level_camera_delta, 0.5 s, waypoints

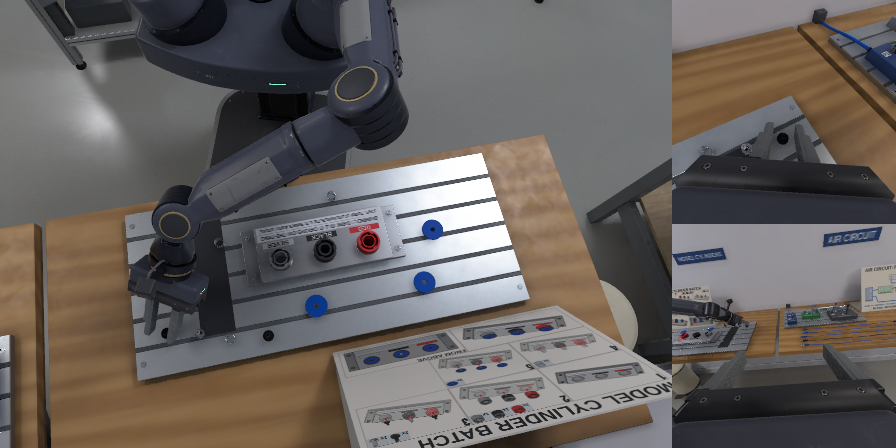R -647 602 587, 21 30 -93, -98 2 -22, 110. L -257 840 95, -25 69 -68, -94 0 35, 30. Base. Camera 876, 4 95 32, 100 -4 0

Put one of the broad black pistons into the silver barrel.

R500500500500500500500 L500504500500496500470
